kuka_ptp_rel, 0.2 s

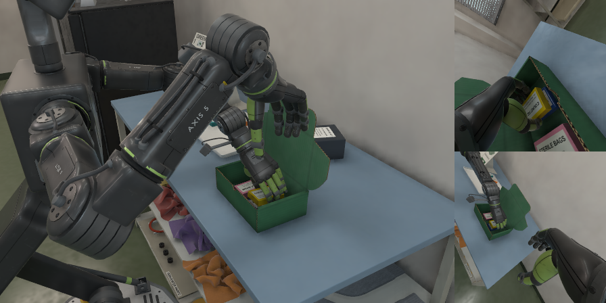R joints 101 83 -60 95 109 -93 -20, 398 -423 1123, 7 0 -100, 78 63 5, 67, tips 15 5 125, 21 88 125, 4 88 125, -12 88 122, -28 90 109. L joints 79 5 -95 80 65 -44 -3, 504 -149 804, 30 5 -95, -16 99 0, 51, tips 16 -12 124, 20 -78 125, 4 -78 125, -12 -73 121, -27 -88 110. Torso joints 342. Base. Camera 147 -986 1437, 25 84 -48, 95 -31 -3

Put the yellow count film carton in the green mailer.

R: GRIP(67.2)
L: PTP_REL {A1 -0.23, A2 -0.08, A3 -0.09, A4 -0.23, A5 -0.13, A6 0.19, A7 -0.08}
L: GRIP(37.1)
L: SET_thumb({thumb_x -0.8, thumb_y 16.2, thumb_z 2.5})
L: SET_index({index_x 0.6, index_y -10.5, index_z 1.5})
L: SET_middle({middle_x -0.6, middle_y -5.5, middle_z 1.2})
